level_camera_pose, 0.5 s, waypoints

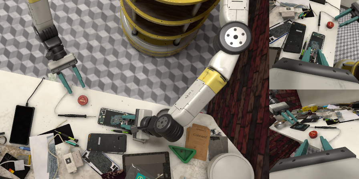R -252 1024 127, 39 41 -82, -90 0 -43, 50. L -38 1004 -20, -59 81 7, 11 0 99, 27. Camera 1047, 0 99 12, 100 0 0
R437756282539541418410500457050 L491751245441581507511500599027

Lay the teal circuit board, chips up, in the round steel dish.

L488756246442581506511501599027
